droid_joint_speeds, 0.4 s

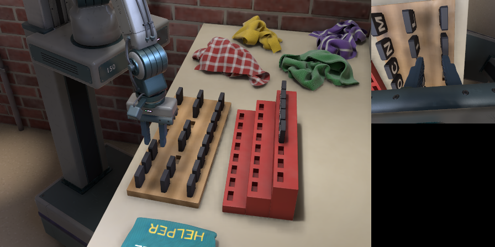R joints 36 38 9 118 -14 24 -127, 447 -209 114, 1 0 -100, -93 -36 0, 30. Torso joints 574. Base. Camera 1021 -840 821, -48 63 -61, 81 59 -3

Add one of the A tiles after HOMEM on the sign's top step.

[0.08, 0.11, -0.04, 0.05, -0.05, -0.17, -0.04, 0.73, 0.000, 0.000, 0.000, 0.000]
